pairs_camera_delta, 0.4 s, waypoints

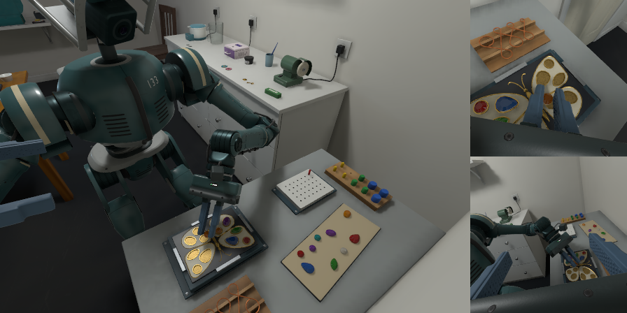R -260 21 306, 80 -22 56, 57 57 -59, 110. L -65 170 535, -21 97 -9, -96 -18 23, 15. Base. Camera 1339, 0 -77 -64

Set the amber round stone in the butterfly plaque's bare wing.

L: position x=-9 y=+4 z=+1 rotation rx=+0.1 ry=+0.3 rz=+0.2 grip=-5 | base forward=+0 left=+0 turn_left=+0.0
